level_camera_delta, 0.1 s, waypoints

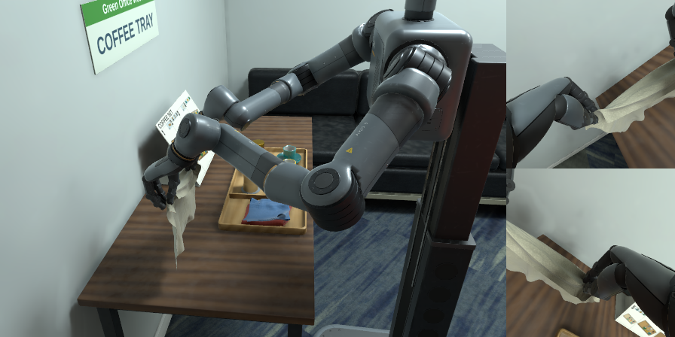R -199 578 1060, 0 100 -2, -99 0 12, 0, tips 16 37 124, 24 52 125, 6 53 125, -13 48 121. L -226 556 850, 1 100 2, 99 -1 -13, 0, tips 16 -39 125, 24 -55 125, 6 -53 125, -13 -48 121. Base. Camera 868, -1 49 87, 100 2 0

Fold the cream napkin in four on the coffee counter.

R486548501500500500501t501513496i499492497m500497498r500499500 L486531504500502501500t502485495i499507498m500505498r500500500 B500500500
